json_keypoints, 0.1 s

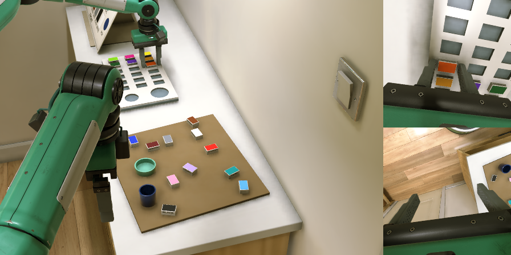R 438 -244 328, 0 0 -100, 0 100 0, 110. L 556 648 31, 0 0 -100, -98 -18 0, 42. Camera 505 -909 974, 9 78 -62, 99 -13 -1
{"right": {"points": [438.4, -244.0, 447.8, 438.0, -309.2, 327.9, 438.1, -179.2, 327.7]}, "left": {"points": [556.0, 648.9, 151.2, 525.5, 642.8, 31.2, 586.5, 654.0, 31.1]}}

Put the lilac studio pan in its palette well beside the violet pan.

{"right": {"points": [438.2, -244.0, 447.8, 438.0, -309.1, 327.9, 438.1, -179.1, 327.8]}, "left": {"points": [555.8, 648.9, 155.0, 522.1, 642.0, 35.1, 589.0, 654.4, 34.9]}}
